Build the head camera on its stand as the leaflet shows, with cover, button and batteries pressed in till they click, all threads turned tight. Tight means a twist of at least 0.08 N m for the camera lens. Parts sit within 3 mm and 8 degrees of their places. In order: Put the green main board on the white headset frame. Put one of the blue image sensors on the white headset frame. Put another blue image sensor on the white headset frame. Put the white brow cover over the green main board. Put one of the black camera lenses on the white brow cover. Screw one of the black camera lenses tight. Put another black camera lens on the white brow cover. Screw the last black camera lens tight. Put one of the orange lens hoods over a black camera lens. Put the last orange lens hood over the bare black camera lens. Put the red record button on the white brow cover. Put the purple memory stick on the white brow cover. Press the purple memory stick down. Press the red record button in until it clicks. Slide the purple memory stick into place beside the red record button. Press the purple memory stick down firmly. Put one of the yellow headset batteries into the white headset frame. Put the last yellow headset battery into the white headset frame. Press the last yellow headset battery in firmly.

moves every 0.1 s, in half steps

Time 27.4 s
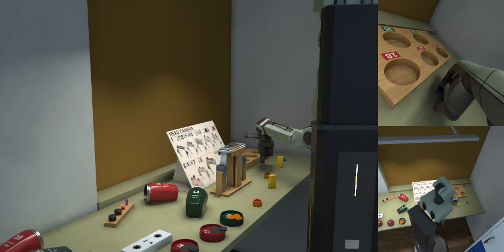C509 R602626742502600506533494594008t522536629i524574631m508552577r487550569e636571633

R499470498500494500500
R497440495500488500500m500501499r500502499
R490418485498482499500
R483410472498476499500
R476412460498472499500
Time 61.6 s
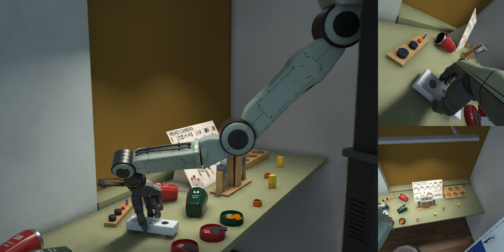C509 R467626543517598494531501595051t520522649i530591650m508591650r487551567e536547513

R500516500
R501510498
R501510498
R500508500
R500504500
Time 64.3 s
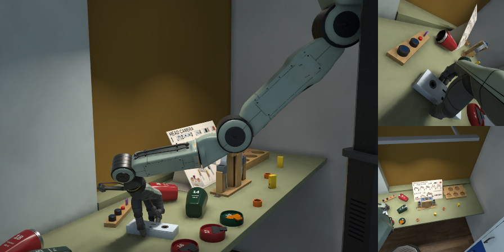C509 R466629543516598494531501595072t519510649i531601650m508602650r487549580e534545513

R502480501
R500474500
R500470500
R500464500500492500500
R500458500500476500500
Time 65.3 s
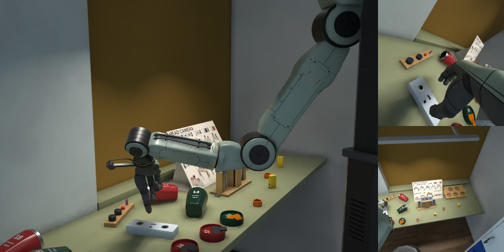C509 R467607543515599501491500600072t519510649i531601650m508602650r487549580e551559511

R511442497499444504500
R516442496499442504500
R522446496499444502500
R526448495499444502500
R529452494497444503500
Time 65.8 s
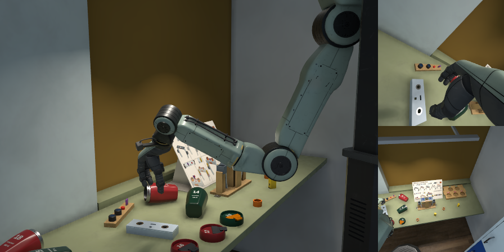C509 R472591542510599507441500581072t519510649i531601650m508602650r487549580e567567512

R531456492497444503500
R538462492498444501500
R542466491498444501500
R538474492496444501500
R522486494496444501500
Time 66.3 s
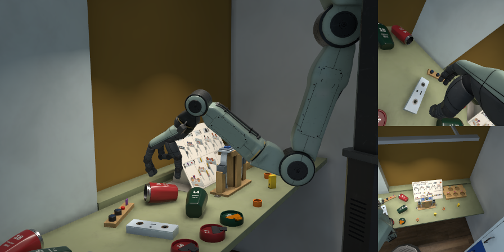C509 R482581539503600509408500539072t519510649i531601650m508602650r487549580e580571514

R502502501496444501500
R479520507496446499500
R466534511496446499500
R462540510496444499500
R466546509496444499500
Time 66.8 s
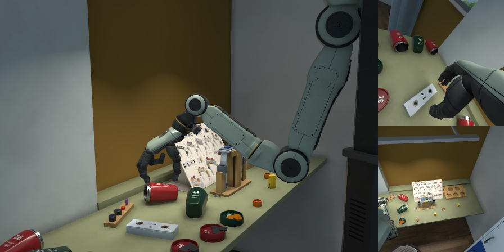C509 R478585540500600507400500491072t519510649i531601650m508602650r487549580e577569520

R473548509496444501500
R477552508496444501500
R482556505496444499500
R484558504496446499500
R489560503498446499500
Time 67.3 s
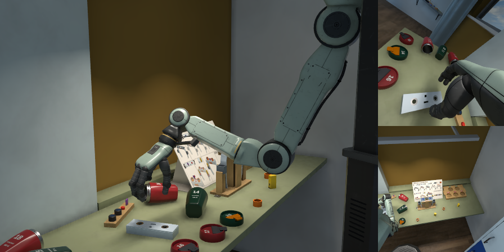C509 R471600542498600503419500441072t519510649i531601650m508602650r487549580e567565528

R493560502499446498500
R495560503499448498500
R497558503499450498500
R498556501499456498500
R500544500498466499500
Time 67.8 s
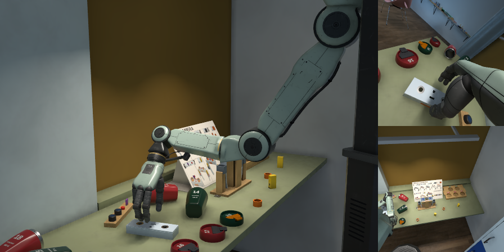C509 R469618543500600500460500408072t519510649i531601650m508602650r487549580e553557535

R502522499500482500500
hold
hold
R500500500
hold
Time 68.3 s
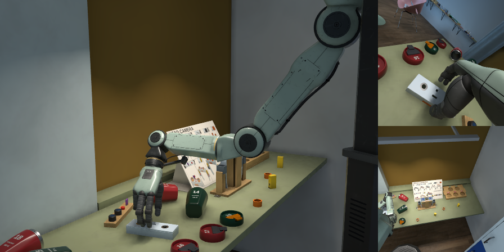C509 R469621542500600500468500405072t519510649i531601650m508602650r487549580e551555536

R498506499
R501514498
R501522498
R500524500
R500520500
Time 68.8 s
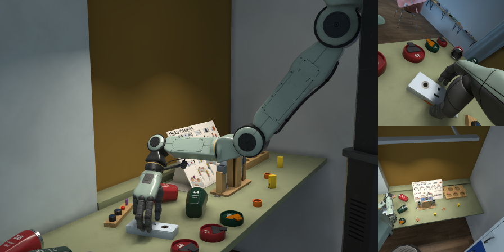C509 R469625542500600500468500405072t519510649i531601650m508602650r487549580e550554536

R500516500t500501500i500499500m500499500
R500514500t500505500i500495500m500495500
R500510500i500495500
R502506501t500505500i500495500m500495500
Rt500504500i500495500m500495500
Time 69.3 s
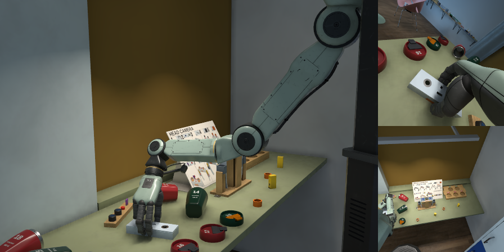C509 R469628542500600500468500405062t520515649i531596650m508597650r487549580e550554536

R500500500t500504500i500495500m500495500
Rt500504500i500495500m500495500
Rt500504500i500495500m500495500
Rt500499500i500501500m500495500
Rt500506499i500498499m500498499r500500499
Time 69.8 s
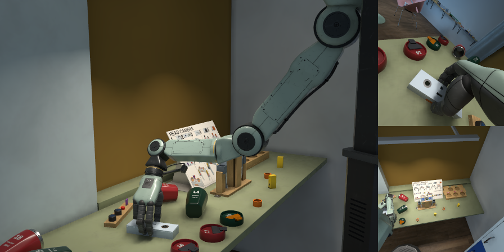C509 R469628542500600500468500405054t520517649i531591650m508590650r487549580e550554536

Rt501515498i499494499m500495498r500500496
R500496500t501522497i499491499m500492498
R500492500i499491499m500491498r500500496
R500486500t501521496i499489498m499489497r500500497
R502478501500498500500i499488498r500500497
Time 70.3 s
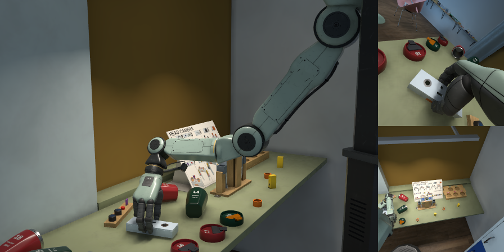C509 R469626542500600500468500405050t520521649i530590650m508590650r487549574e550554536

R502472501r500501497
R500468500
R500478500r500501497
hold
R500498500r500501497
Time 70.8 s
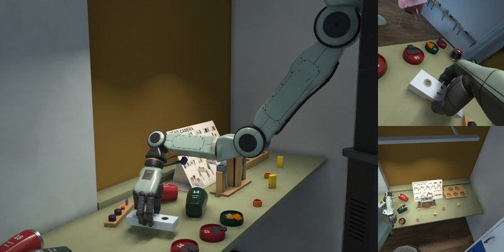C509 R469621542500600500469500405050t519520649i530590650m508590650r487550570e551555536

hold
hold
Rr500501499
R502488501500504500500
R503458503500510500500
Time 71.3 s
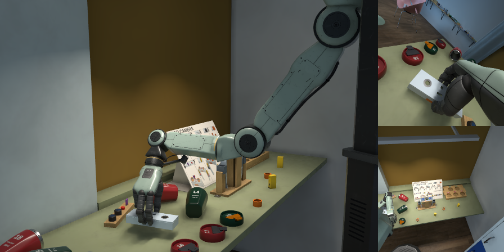C509 R469619542500600500466500406050t519520649i530590650m508590650r487552567e551555536

R507428512500518500500
R518412526500524500500
R528410541500528500500
R539416554500532500500
R544426566499534498500
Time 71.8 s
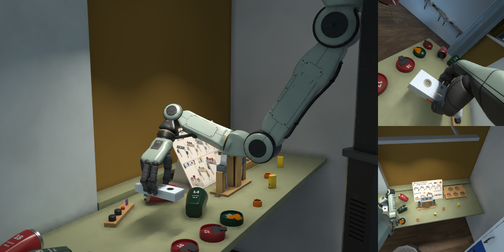C509 R476596553499600501444500417050t519520649i530590650m508590650r487552567e560559536

R548436572499536498500
R551444579501536498500
R554452582501536498500
R558458583499536498500
R557464585500538500500
